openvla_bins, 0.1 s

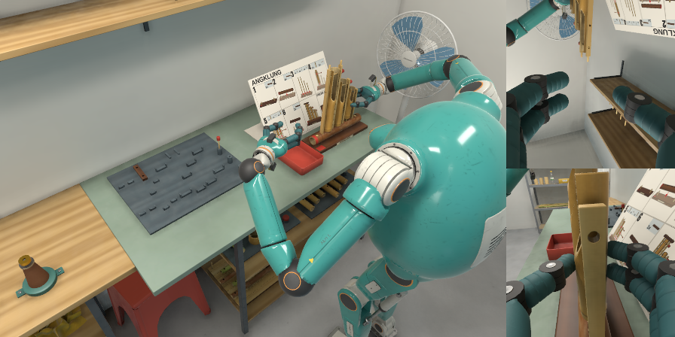R 404 -276 1542, -85 41 -34, -53 -56 64, 24, tips 0 -21 145, 12 21 146, -12 21 146. L 109 -128 1154, 48 -58 66, -88 -30 38, 40, tips 0 29 145, 12 -28 147, -12 -28 147. Base. Camera 961, -2 -75 -66

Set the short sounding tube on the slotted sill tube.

128 130 130 128 128 128 19 128 128 128 128 128 128 128 128 128 128 128 128 128 128 128 82 128 128 128 128 128 128 128 128 128 128 128 128
